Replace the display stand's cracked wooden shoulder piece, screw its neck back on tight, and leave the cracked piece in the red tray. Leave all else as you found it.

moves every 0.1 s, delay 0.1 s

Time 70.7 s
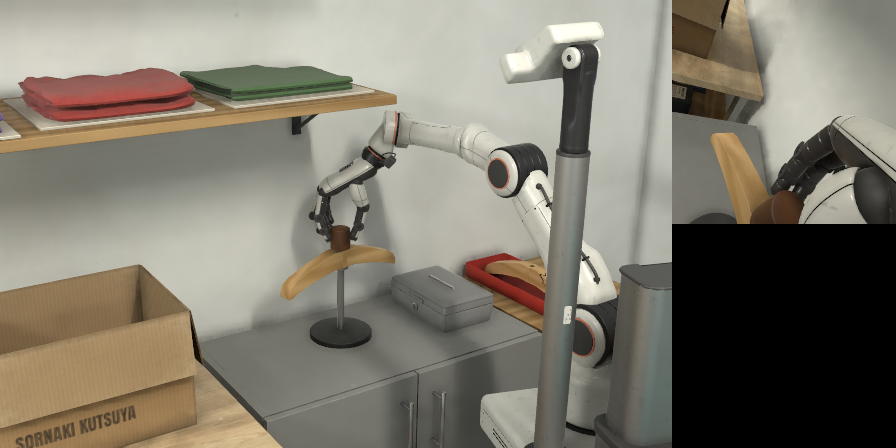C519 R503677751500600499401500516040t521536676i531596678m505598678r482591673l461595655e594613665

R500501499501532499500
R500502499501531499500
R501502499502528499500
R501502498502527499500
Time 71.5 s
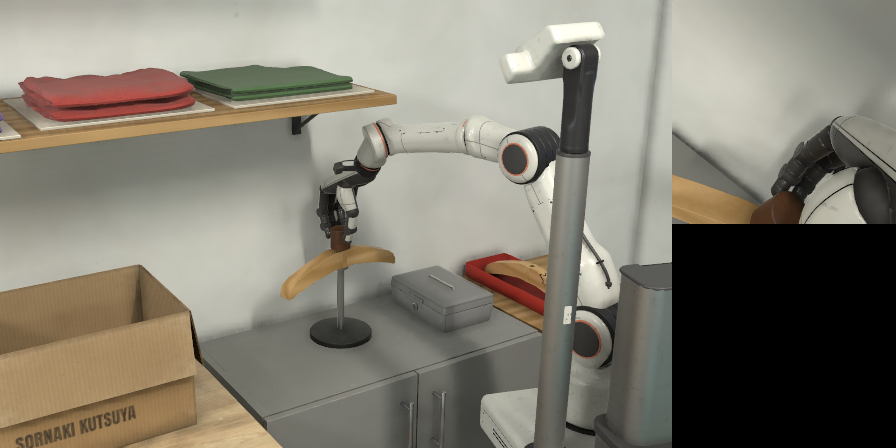C519 R502677751499600499449500586040t520536676i531596677m505598678r482591673l461595655e594604650

R501502499501527498500
R501502499500526498500
R501502499500522498500
R501502499500512499500
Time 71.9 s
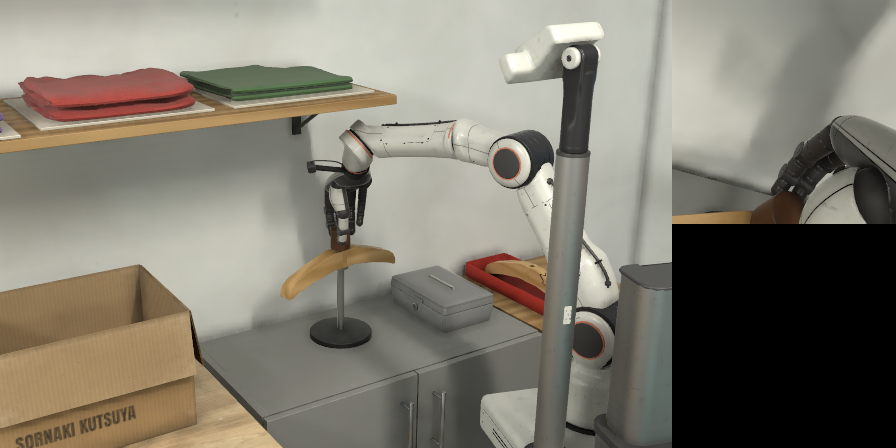C519 R502677751499600500485500599040t520536676i531596678m505598678r482591673l461595655e589606649

Rt502515497
R502502499500500499500
hold
hold
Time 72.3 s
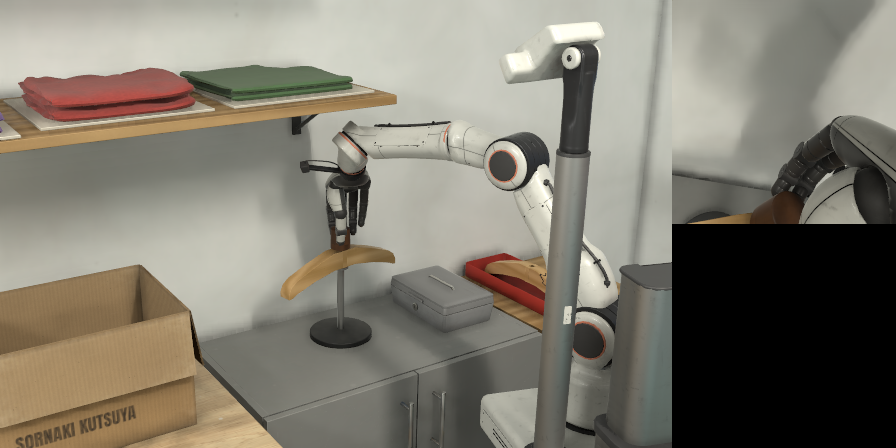C519 R502677751500600501488499599040t521535676i530596678m505598678r482591673l461595655e588607649

Rt502509498i499495499m501495498
R501501498t500502500i500499500m500499500
R501500498t500499500i500501500m500501500r500501500l500501500
R502498499t500499500i500502500m500501500r500502500l500502500
R503492503t500498500i500502500m500502500r500503500l500503500
R503486508t500497500i500502500m500502500r500503500l500503500
R498488510t500493500i500507500m500508500r500510500l500510500
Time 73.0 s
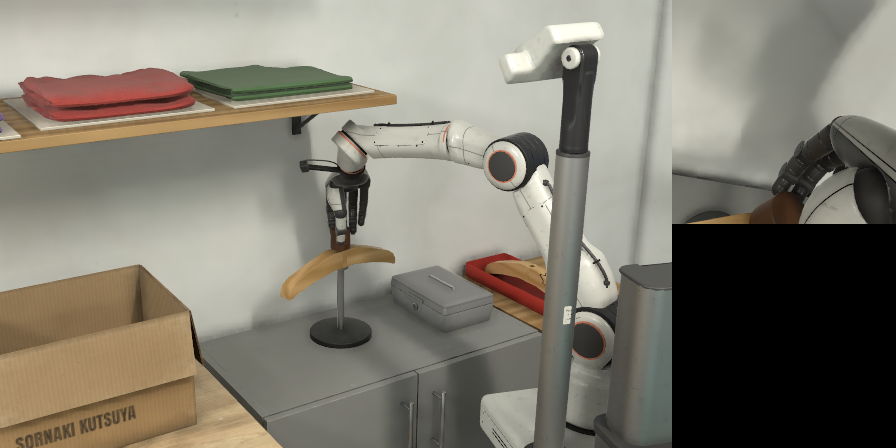C519 R502675752500600500488500599047t521531676i531599678m505600678r482593673l461597655e588607650

R493494510t500493500i500508500m500508500r500514500l500515500
R491498508i499507500r500513500l500512500
R491499506500500500500t502501500
R492499505
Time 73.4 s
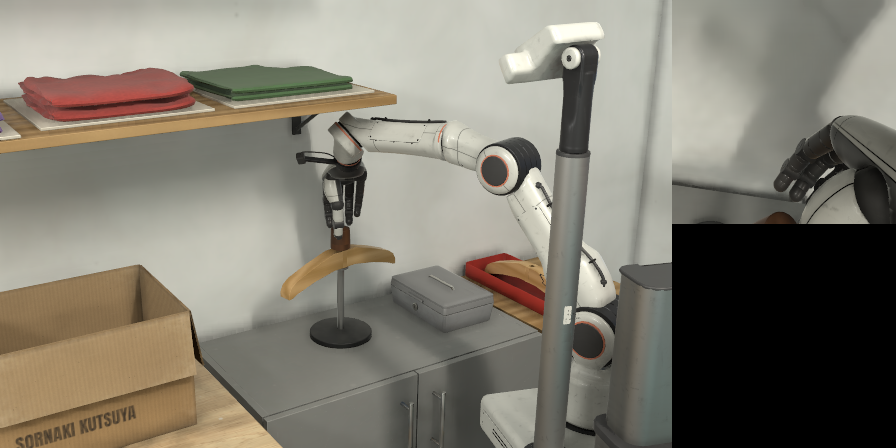C519 R499673756500600500488500599068t520518677i530607678m505608678r482608673l461612655e584612654

R494499506t501506499
R495499508t500507499
R497499509t499507499
R499499510t498508500
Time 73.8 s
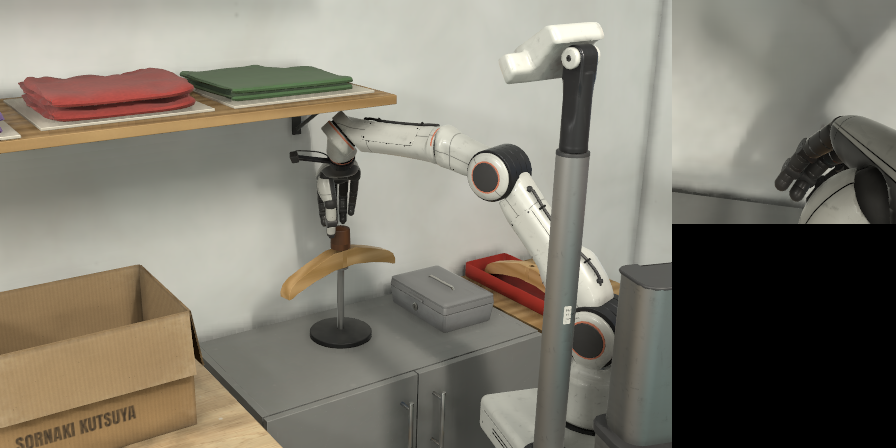C519 R495673759500600499488501599067t524520676i530608678m505608678r482609673l461612655e581616657

R500499511
R502499512t496507500
R504499511t495505500
R506499510t494503500
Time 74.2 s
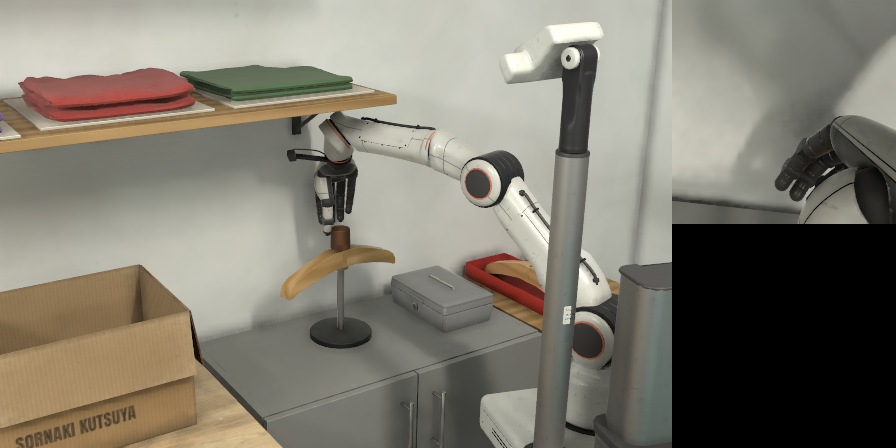C519 R495674763500600499488501599061t525526677i530608678m505608678r482609673l461612655e579619660

R507499510t493501499
R510499509t492500499
R511499507t491497500
R512499505t492494500
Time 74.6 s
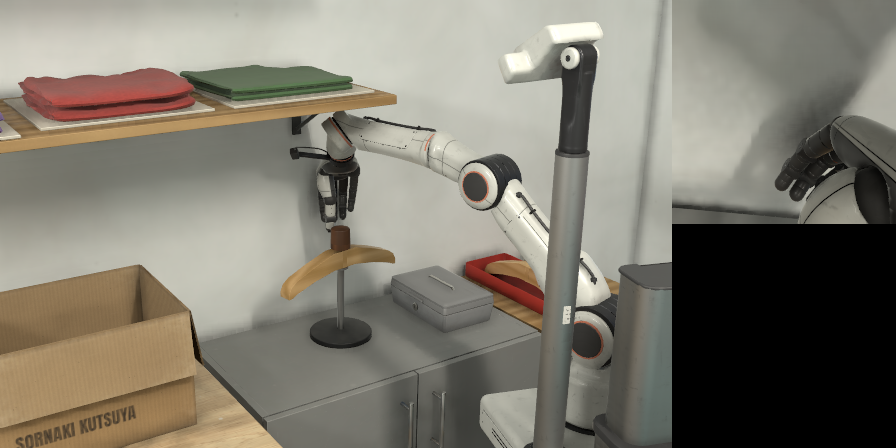C519 R497674768500600500489500599055t523532676i530608678m505608678r482609673l461612655e579620662

R513500503t493492501
R514500500t495491501
R513500497t497490501
R512500495t499489501
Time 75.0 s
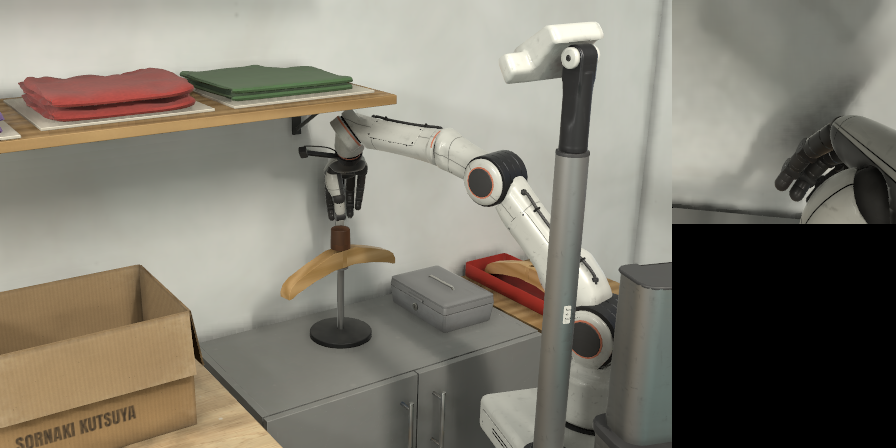C519 R502673769500600500488500599056t517531676i530608678m505608678r482609673l461612655e583617661

R511500493t501488501
R510500491t502488500
R508500489t504488500
R506500487t505489500
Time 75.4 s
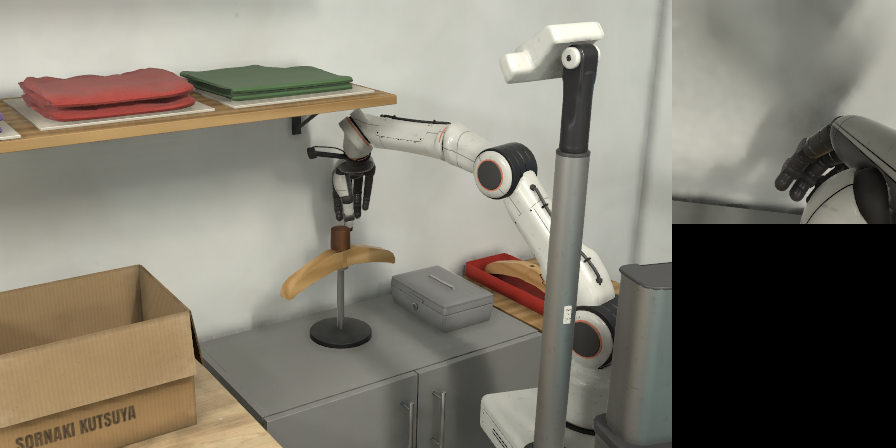C519 R507673767500600500488500599062t515525676i530608678m505608678r482609673l461612655e587612658

R504500487t507492501
R502499488t508495501
R500499488t509498501
R499499487t509500501
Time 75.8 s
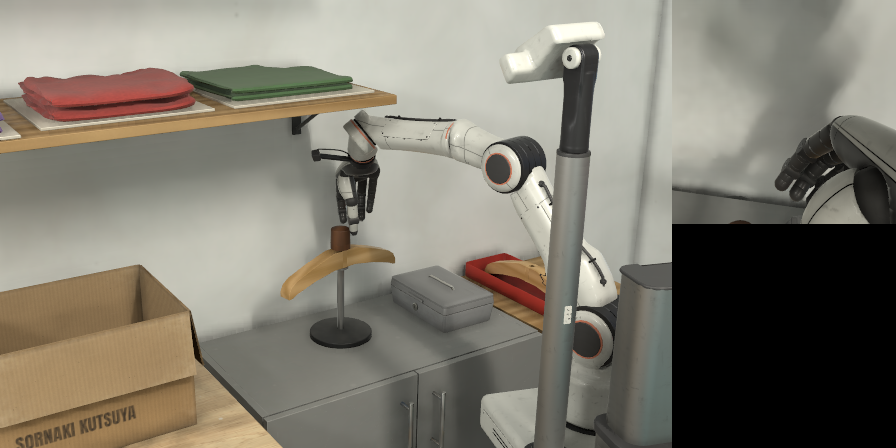C519 R508674763500600500487500599070t517517676i530608678m505608678r482609673l461612655e589609654

R497499488t509503501
R496499489t508505500
R495499490t507507500
R493499491t507508500
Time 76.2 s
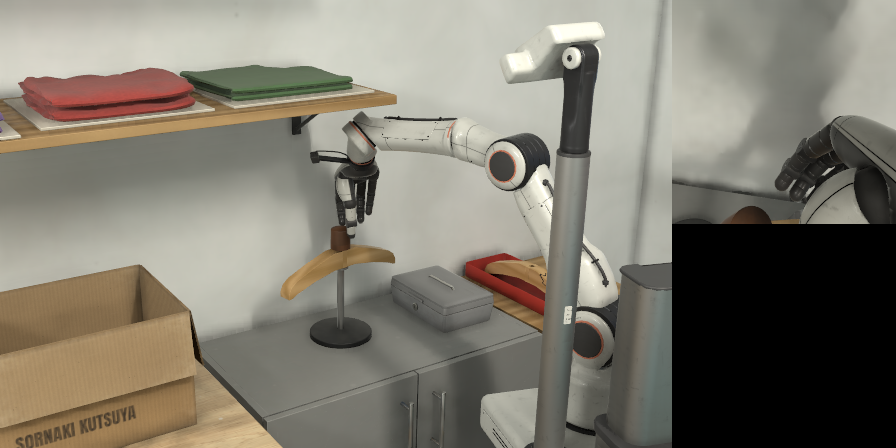C519 R507674758500600500487500599070t521517677i530608678m505608678r482609673l461612655e589608652

R492499493t506508500
R491499495t505509499
R490499496t504510499
R490499498t502511499
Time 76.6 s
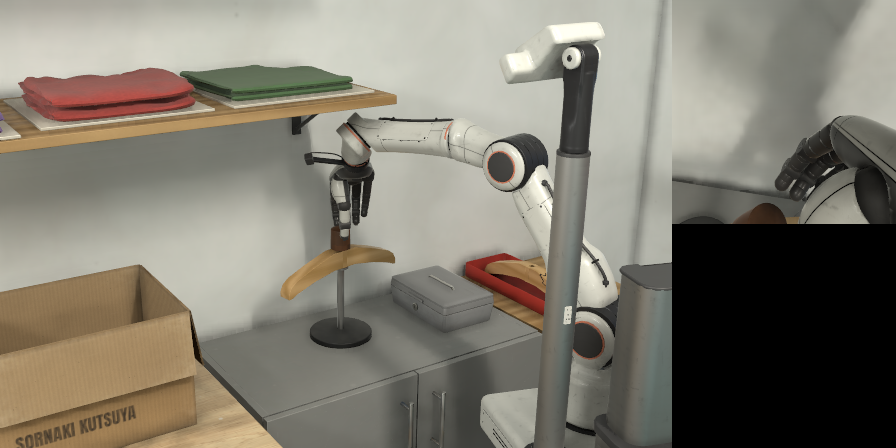C519 R503674755500600500488500599068t524519677i530608678m505608678r482609673l461612655e587609652

R491498501
R492498503t499510499
R492498504
R493498505t497510499
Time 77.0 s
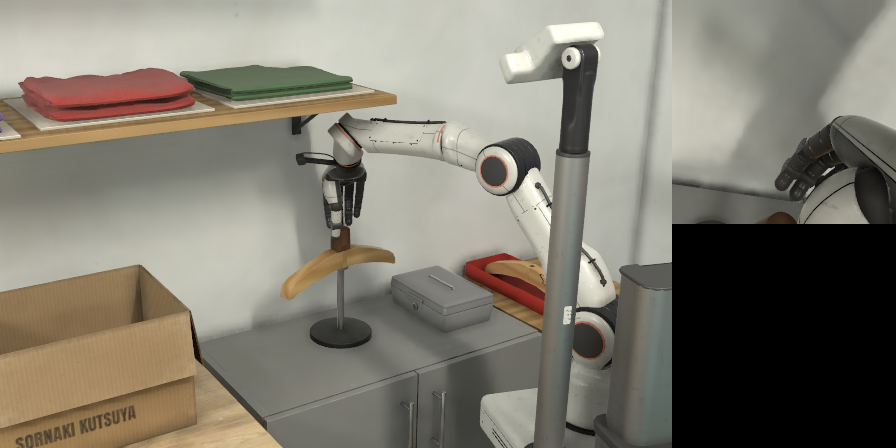C519 R499674756500600500488501599064t526523677i530608678m505608678r482609673l461612655e584612654

R494499507
R495499509t495508499
R497499510
R499499510t494505499
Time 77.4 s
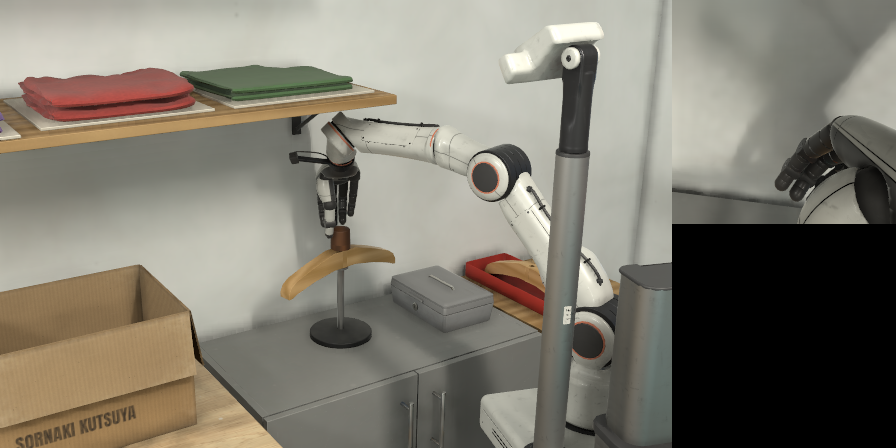C519 R495674759500600500488500599060t525527676i530608678m505608678r482609673l461612655e580616657

R501499510t493503500
R502499511
R504499511t493500500
R506499511t493499500
